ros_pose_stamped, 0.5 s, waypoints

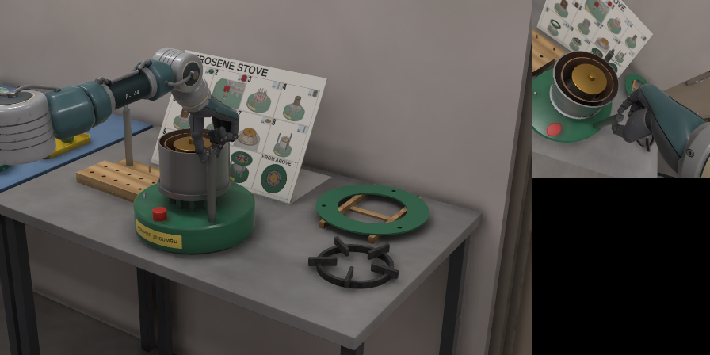R 440 -533 214, -1 -1 -100, 100 -2 -1, 11, tips 15 29 124, 15 65 126, 6 44 74, -10 40 66, -22 39 59. Base. Camera -745 -1508 840, 75 53 -40, 58 -81 1
pose: {position: {x: 0.4400, y: -0.5326, z: 0.2145}, orientation: {x: 0.714, y: 0.700, z: -0.005, w: 0.001}}
gripper: {position: 0.0105}
thumb: {thumb_x: 0.0153, thumb_y: 0.0286, thumb_z: 0.1240}
index: {index_x: 0.0154, index_y: 0.0647, index_z: 0.1255}
middle: {middle_x: 0.0063, middle_y: 0.0435, middle_z: 0.0739}
ring: {ring_x: -0.0096, ring_y: 0.0404, ring_z: 0.0657}
little: {little_x: -0.0216, little_y: 0.0391, little_z: 0.0593}
base: {forward: 0.0000, left: 0.0000, turn_left: 0.000}

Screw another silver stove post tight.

pose: {position: {x: 0.4400, y: -0.5328, z: 0.2145}, orientation: {x: 0.714, y: 0.700, z: -0.006, w: 0.001}}
gripper: {position: 0.0000}
thumb: {thumb_x: 0.0159, thumb_y: 0.0428, thumb_z: 0.1204}
index: {index_x: 0.0172, index_y: 0.0490, index_z: 0.1218}
middle: {middle_x: 0.0063, middle_y: 0.0436, middle_z: 0.0710}
ring: {ring_x: -0.0096, ring_y: 0.0404, ring_z: 0.0627}
little: {little_x: -0.0206, little_y: 0.0391, little_z: 0.0563}
base: {forward: 0.0000, left: 0.0006, turn_left: 0.000}
